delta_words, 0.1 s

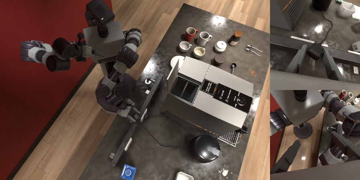R -239 816 568, 33 85 41, 94 -33 -8, 104. L 1 1142 311, 61 72 -33, -47 -1 -88, 50. Camera 1268, -1 91 41, 100 1 0

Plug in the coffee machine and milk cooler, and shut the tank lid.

R right 0 L left 3 up 4 away 1 cw 1 open 7
